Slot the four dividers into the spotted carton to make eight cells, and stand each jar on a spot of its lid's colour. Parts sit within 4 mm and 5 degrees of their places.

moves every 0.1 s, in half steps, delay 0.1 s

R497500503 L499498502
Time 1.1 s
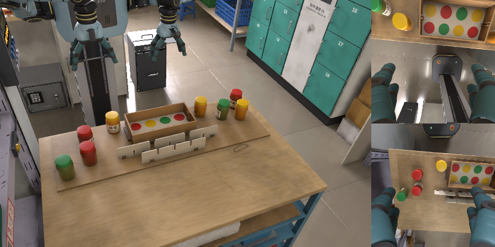C541 R432624469500600500589500545112t519434631i519566631m481566631r481434631e361581497 L491643523500600500411500454112t519566631i519434631m481434631r481566631e520599593

B501503500
B505510499
L500500503 B511521499
B517531498
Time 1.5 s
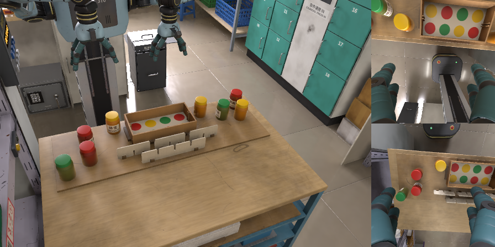C541 R433624470500600500589500545112t519434631i519566631m481566631r481434631e363582497 L492642523500600500411500455112t519566631i519434631m481434631r481566631e522599593

B522540498
B526548498
R503498503 B528554498
B530557497
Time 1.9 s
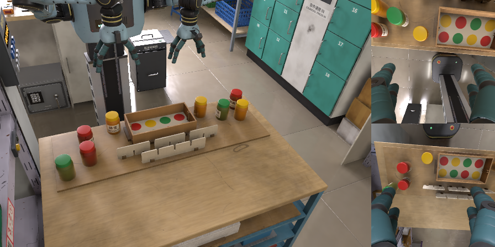C541 R454624469500600500589500545112t519434631i519566631m481566631r481434631e381582497 L513643522500600500411500455112t519566631i519434631m481434631r481566631e540599592

B531559497
B532559497
B531558497
B528554497
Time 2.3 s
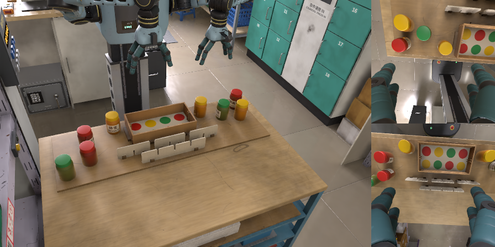C541 R481624468500600500590500544112t519434631i519566631m481566631r481434631e408581497 L541643521500600500410500456112t519566631i519434631m481434631r481566631e568599590

B525548497
B521540498
B517531498
B511521499
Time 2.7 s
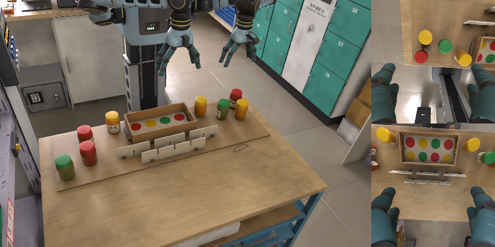C541 R503624467499600500590500543112t519434631i519566631m481566631r481434631e430581496 L563643519499600500410500456112t519566631i519434631m481434631r481566631e591599588

B506511499
hold
hold
hold
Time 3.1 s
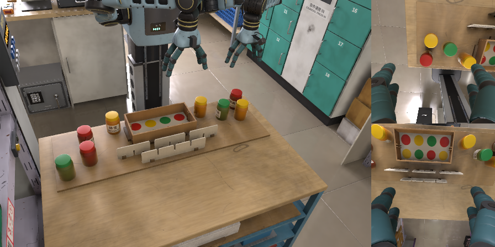C541 R507624467500600500590500543112t519434631i519566631m481566631r481434631e436581496 L567643519500600500410500457112t519566631i519434631m481434631r481566631e598599588

hold
hold
R499526494500482500500t500507500i500493500m500493500r500507500 L491516485500482500500t500493500i500507500m500507500r500493500
R493556487500462500500t500512500i500488500m500488500r500512500 L476534466500462500500t500488500i500512500m500512500r500488500
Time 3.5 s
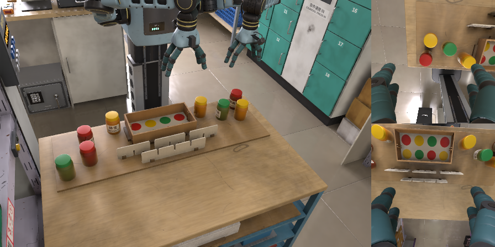C541 R507624466500600500590500543112t519434631i519566631m481566631r481434631e437582496 L567643519500600500410500457112t519566631i519434631m481434631r481566631e598599588

R487598475500434500500t500511500i500489500m500489500r500511500 L457558438500436500500t500488500i500512500m500512500r500488500
R484632462500414500500t500511499i500489499m500489499r500511499 L444578416500414500500t500489500i500511500m500511500r500489500
R483654456500398500500t500511500i500489500m500489500r500511500 L437594402500398500500t500489500i500511500m500511500r500489500
R485666455500392500500t500511500i500489500m500489500r500511500 L433602397498390499500t500489500i500511500m500511500r500489500
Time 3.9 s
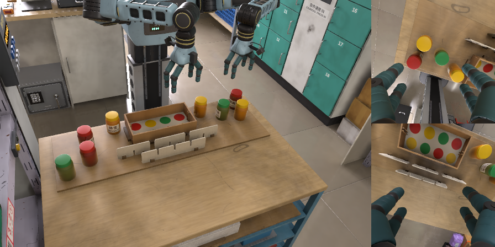C541 R505639462499600500570500572086t519450631i519552631m481552631r481448631e435587493 L561652509499600501430500429086t519550631i519448631m481448631r481552631e595600579

R486668456500388497500t500512500i500488500m500488500r500512500 L430604395498386499500t500489500i500511500m500511500r500489500e434528393
R485668458500388497500t500512500i500489500m500489500r500511500 L429604396497386498500t500489500i500511500m500511500r500489500
R485666458498388499500t500512500i500489500m500489500r500511500 L430602397497388498500t500489500i500511500m500511500r500489500
R485662458498392499500t500512500i500488500m500488500r500512500 L432598401496392499500t500488500i500511500m500511500r500489500
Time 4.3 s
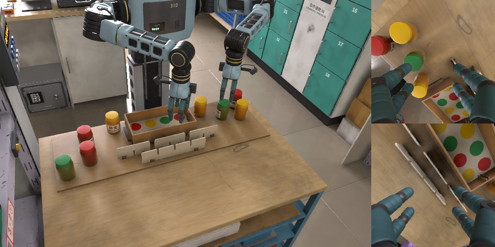C541 R503666455500600501517499599058t519464631i519538631m481538631r481462631e434601488 L551668492500600502483502401059t519536631i519461631m481461631r481539631e586604562

R487638465498408499500t500511500i500488500m500488500r500512500 L444582416497408500500t500488500i500512500m500512500r500488500
R491606473498428499500t500505500i500489500m500489500r500511500 L457564435497428500500t500494500i500512500m500512500r500488500
R494564485498456499500t500503500i500494500m500494500r500506500 L472540461497454500500t500495500i500506500m500506500r500494500
R497532495t500503499i500496499m500496499r500504499 Lt500498499
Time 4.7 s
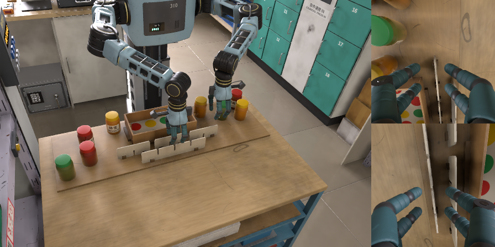C541 R501687449500600501469499595034t519475631i519525632m481525632r481475632e437613487 L542681479500600502531502405035t519525631i519474632m481474632r481526632e573611549

Rt500501500 Lt500493498i500507498m500507498r500493498
Ri500499500m500499500r500501500 Lt500499499i500502499m500502499r500498499
Lt500497499i500507498m500507498r500493498
Lt500502501i500500501m500500501r500500501
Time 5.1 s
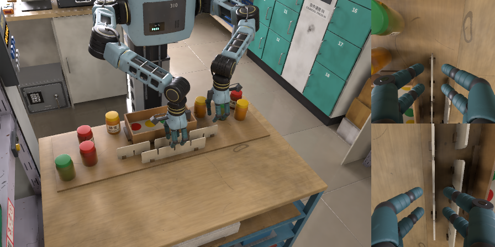C541 R501690448500600501463499593030t519477631i519523631m481523631r481477631e438615487 L541683478500600500538501407026t519520630i519478631m481478631r481522631e570613547

Li500499501m500499501r500501501
hold
R499496504 L499498504
L499496504
R499496504
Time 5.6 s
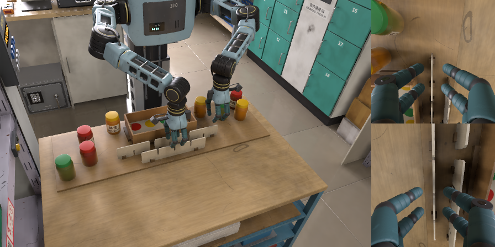C541 R501690448500600501463499593031t519476631i519523631m481523631r481477631e438615487 L541683477500600500538500407027t519522631i519478631m481478631r481522631e570613547

L499498504
hold
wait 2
R499512504500498500500t500505500i500495500m500494500r500506500
R499526507
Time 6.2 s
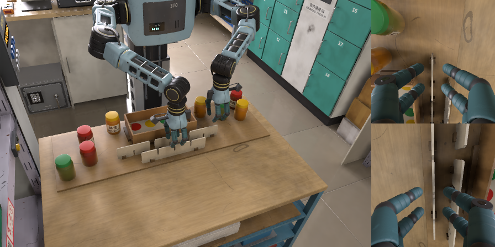C541 R501690448500600501463499593030t519477631i519523631m481523631r481477631e437615487 L541683478500600500538500407028t519522631i519478631m481478631r481522631e570613547

R499540507t500506500i500494500m500494500r500506500
R499546504t500505500i500494500m500494500r500506500
R500540503t500505500i500494500m500494500r500506500
R499530502t500505500i500494500m500494500r500506500
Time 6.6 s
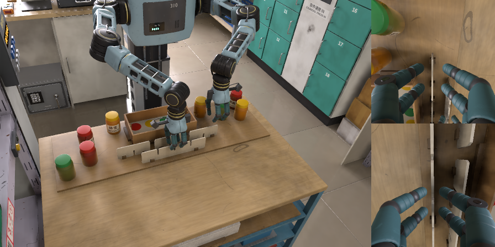C541 R501696449500600501462499593016t519484631i519516631m481516631r481484631e438618487 L541683478500600500538500407028t519522631i519478631m481478631r481522631e570613547

R500518503t500505500i500494500m500494500r500506500
R499510504t500505500i500494500m500494500r500506500
R499506504t500506500i500494500m500494500r500506500
R498504503t500506500i500494500m500494500r500506500 L500498503
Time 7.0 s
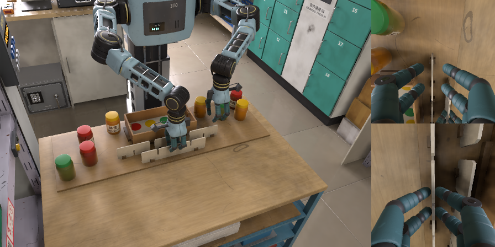C541 R501699449500600501462499593003t519490631i519509631m481509631r481491632e439620487 L541683478500600500538500407028t519522631i519478631m481478631r481522631e570613547

Rt500501499i500498499m500497499r500503499
R499502502t500506496i500489494m500488494r500511494
R499492502t500512493i500480488m500480488r500520488
R498472503t500515492i500476486m500476485r500525485
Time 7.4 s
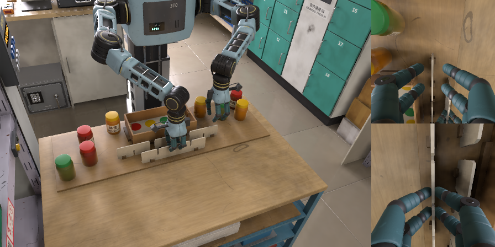C541 R501699449500600501462499593000t519492631i519507631m481507631r481492631e439620487 L541683478499600500538500407028t519522631i519478631m481478631r481522631e570613547

R494438511i500478487m500477486e487462495
R490410525
R477406558
R463418593
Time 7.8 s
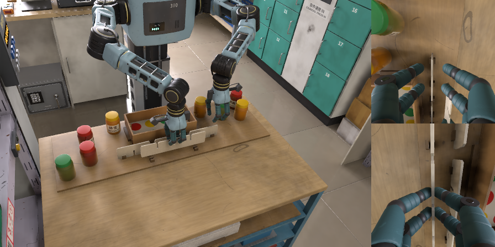C541 R501690451500600500462500593000t519493630i519507631m481507631r481493631e437616487 L541683478499600500538501407028t519522631i519478631m481478631r481522631e570613547

R451446621
R443470638 L496500502
R443488644 L481512495
R444498639 L463526489
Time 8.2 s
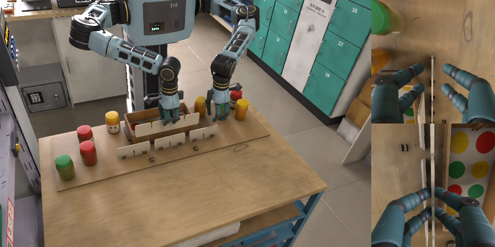C541 R493682468500600500462501593000t519493630i519507631m481507631r481493631e423607487 L541683478499600500538501407028t519522631i519478631m481478631r481522631e570613547

R453506618502500501500e450492509 L451536485
R463510590e467494507 L450536483
R477508558e482496504 L463528489
Re496496502
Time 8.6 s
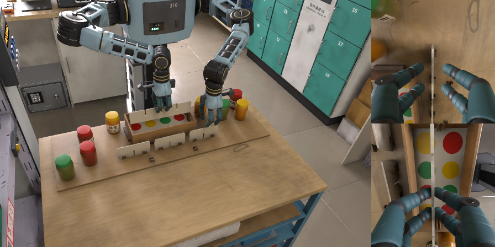C541 R486683486500600499462501593000t519493630i519507631m481507631r481493631e413605488 L533688475500600501538501407028t519522631i519478631m481478631r481522631e564616544

hold
hold
hold
hold
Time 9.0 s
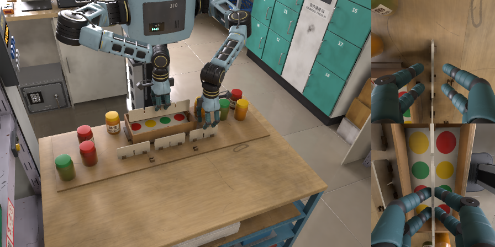C541 R485683488500600500462500593000t519493630i519507631m481507631r481493631e412605489 L532689474500600500538501407028t519522631i519478631m481478631r481522631e562617543

R500508500503500500500 L492512501t500495500i500506500m500506500r500494500
R500518500506500499500 L486526499
R502536501 L486540499t500495500i500506500r500494500
R500550503 L490546500i500503499m500503499r500497499
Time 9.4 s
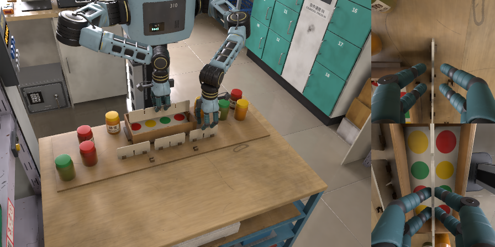C541 R485685488500600502462498593000t519493630i519507631m481507631r481493631e413605488 L531692474499600500538501407019t519518631i519483631m481483631r481517631e561618543

R500558503 L498540503t500493498i500511496m500511496r500489496
R500558503 L499530504t500497499i500505498m500505498r500495498
R500550503 L500516503t500493497i500511496m500511496r500489496
R500540503 Lt500502501i500496502m500496502r500504502
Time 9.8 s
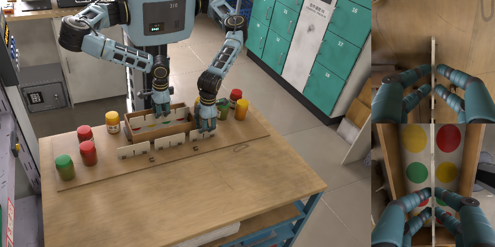C541 R486693488500600503462497593000t519493630i519507631m481507631r481493631e414609488 L530698474500600500538501407006t519512630i519490629m481490629r481510629e559622542

R500528503 Lr500506503
R500518503 Li500492503m500493503r500507503
Li500496501m500496501r500503501
Li500499500m500499500
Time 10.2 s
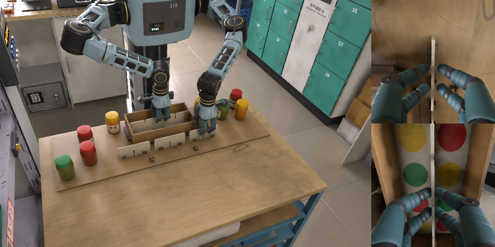C541 R486698488500600503462498593000t519493630i519507631m481507631r481493631e416612487 L530699474500600500538500407012t519514631i519486631m481486631r481514631e558622542

hold
hold
hold
hold
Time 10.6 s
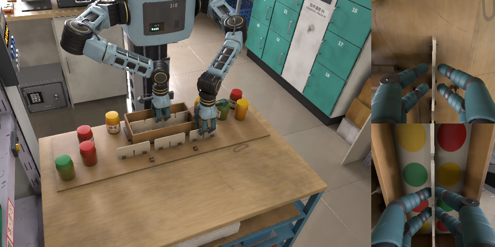C541 R486698488500600503462498593000t519493630i519507631m481507631r481493631e416612487 L530699474500600500538500407013t519514631i519485631m481485631r481515631e558622542

hold
hold
hold
hold
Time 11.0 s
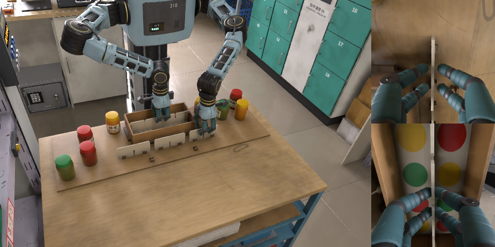C541 R486698488500600503462498593000t519493630i519507631m481507631r481493631e416612487 L530699474500600500538500407013t519514631i519485631m481485631r481515631e558622542

hold
hold
hold
Rt500513494m500477486
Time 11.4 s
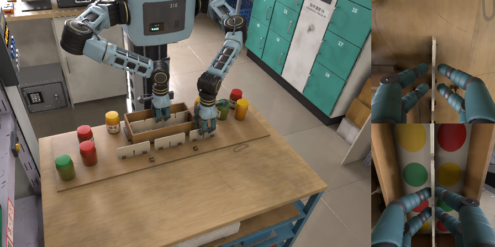C541 R486698488500600503462498593000t519493630i519507631m481507631r481493631e416612487 L530699474500600500538500407013t519514631i519485631m481485631r481515631e558622542

hold
hold
hold
hold
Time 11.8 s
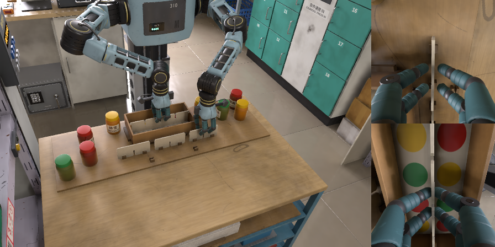C541 R486698488500600503462498593000t519493630i519507630m481507631r481493631e416612487 L530699474500600500538500407013t519514631i519485631m481485631r481515631e558622542

hold
hold
hold
hold
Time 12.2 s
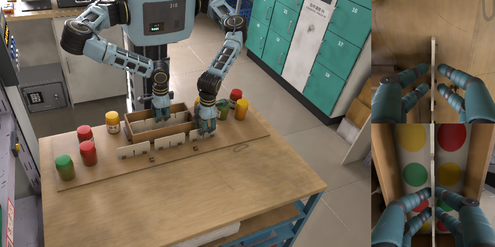C541 R486698488500600503462498593000t519493630i519507630m481507631r481493631e416612487 L530699474500600500538500407013t519514631i519485631m481485631r481515631e558622542

hold
Rt500511495i500481490m500480488r500521488 L500502503t500497500i500503500m500503500r500496500
R499500502t500505498i500492496m500491496r500509496 L500506503t500496500i500504500m500504500r500495500
Rt500499500i500501500m500501500r500499500 Lt500496500i500504500m500504500r500495500
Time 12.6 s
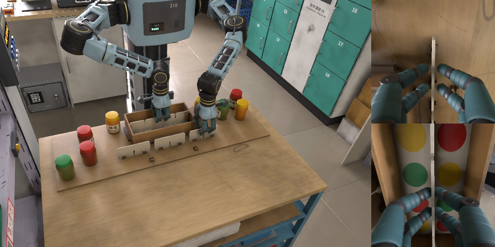C541 R486698488500600503462498593000t519492630i519507631m481507631r481493631e416612487 L530699474500600500538500407010t519513631i519487631m481487631r481513631e558622542

R499494502t500497500i500503500m500503500r500497500 L500504503t500496500i500504500m500504500r500495500
R500472503t500495500i500504500m500504500r500495500 Lt500496500i500504500m500504500r500495500
R499442502497500500500t500486500i500514500m500514500r500486500 L500498503t500496500i500504500m500504500r500495500
R495404493t500489501r500488500 L502482504t500499500i500501500m500501500r500498499
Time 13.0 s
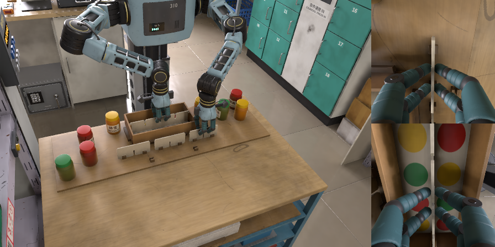C541 R485696488500600503462498593007t519488630i519511631m481511631r481488631e415612487 L530700474500600500538501407002t519508631i519491631m481490631r481508632e558623542

R486386476i500509500m500509500 L501460506498502499500t500494497i500510495m500510495r500490495
R464412439t500498500e455466515 L494420508498510499500t500489494i500519490m500519490r500481489
R442456399r500499500 L483392515500524500500t500486492i500523486m500523486r500477486
R424494370499500502500 L463402527500554500500i500522487m500522487
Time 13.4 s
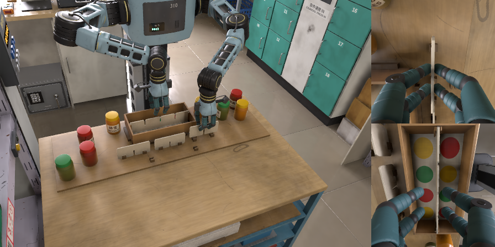C541 R483681482500600501462499593027t519478631i519522631m481522631r481478631e410606489 L529692474500600500535500406000t519507630i519492630m481492631r481506631e560620542

R414514357 L445436541500586500500
R413522355 L431468550501608498500i500521488
R416528361 L424488555500618500500
R430534385 L422496558502622501500
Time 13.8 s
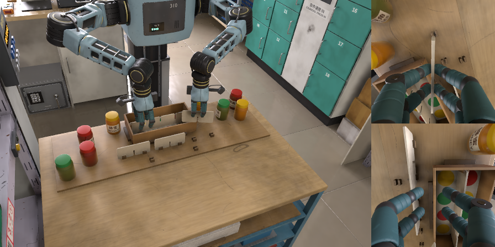C541 R470683460500600502462498593028t519478631i519522631m481522631r481478631e403607491 L521682480500600499492499400000t519507630i519492630m481492630r481506631e562613543

R448538417 L422498558502622501500
R470530451 L423498556502622501500e482498491
L427498555500616500500e481494492
Re507500498 L436500549500600500500
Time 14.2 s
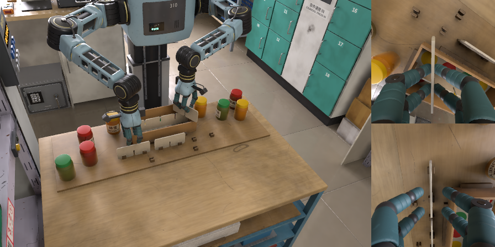C541 R462688447500600502462498593028t519478631i519522631m481522631r481478631e403611491 L509682488500600500432500427000t519507630i519492630m481492630r481506631e561612543

R499502502497500500500 L449500539500578500500
L470498525502550501500
hold
hold
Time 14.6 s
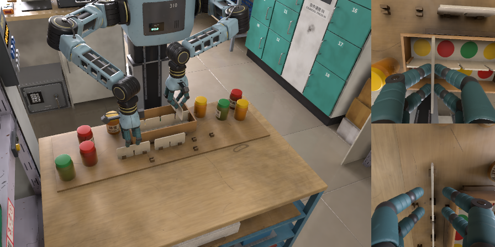C541 R461689446500600501462499593028t519478631i519522631m481522631r481478631e403611491 L501682494500600500408500460000t519507630i519492630m481492630r481506631e559611542

hold
hold
hold
R506512505t500504500i500495500m500494500r500506500 L499508504498498499500
R512526507 L498518506
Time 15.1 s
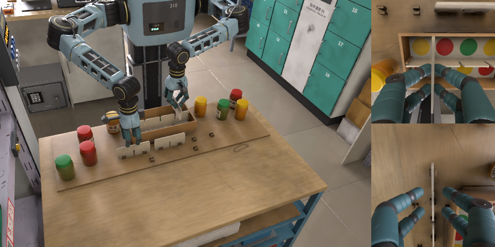C541 R461689446500600500462499593027t519478631i519522631m481522631r481478631e403611491 L500682494500600501407500463000t519507630i519492630m481492630r481506631e559612542

R515542507t500504500i500495500m500494500r500506500 L498536506500498497500
R511548506t500504500i500496500r500504500 L499550504
R505540504t500503499i500494498m500494498r500506498 L500562503
R500530503t500502500i500498500m500499500r500501500 L500568503
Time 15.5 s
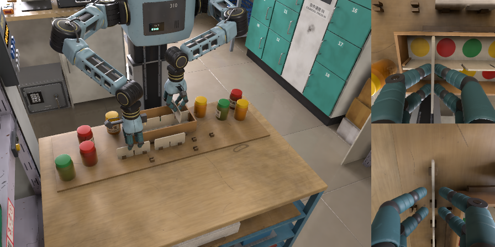C541 R463696447500600501462499593016t519484631i519516631m481515631r481485631e406613490 L500688494501600501408501462000t519507630i519492630m481492630r481506631e557614541

Rt500504499i500493498m500491497r500509497 L501560506
Rt500501501i500501501m500501501r500499501 L502546504
L502530504
Rm500504501r500496501 L500518503
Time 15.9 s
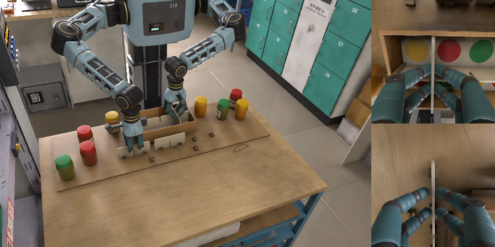C541 R463698447500600501462499593010t519486631i519512630m481511630r481489630e406614489 L500697494501600501408501462000t519507630i519492630m481492630r481506631e556619541

L500510503
hold
hold
hold
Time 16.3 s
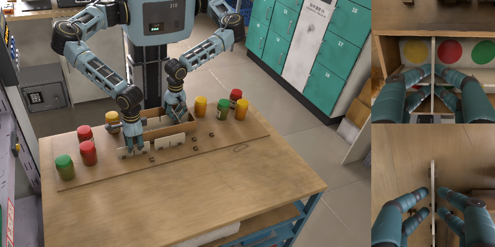C541 R463698447500600501462499593013t519486631i519514631m481514631r481486631e406614489 L500699494501600500408501462000t519507630i519492630m481492630r481506630e556620541

hold
hold
hold
R500502503t500506500i500495500m500495500r500505500 Lt500493497i500512494m500513494r500487494
